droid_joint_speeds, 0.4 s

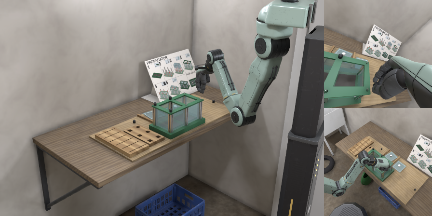R joints 32 14 123 -8 -100 9, 517 -286 1077, 1 -1 -100, 70 -71 1, 6, tips 20 44 149, 30 69 150, 8 70 150, -13 51 68. Torso joints 750. Base. Camera -345 1640 1913, 46 -79 -41, -86 -50 0

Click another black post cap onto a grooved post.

[-0.06, -0.09, -0.01, -0.03, 0.10, 0.05, 1.00, -0.002, -0.008, 0.003, 0.002, 0.003, 0.001, -0.002, 0.003, 0.001, 0.000, 0.003, -0.002, 0.000, 0.000, 0.000, 0.000]
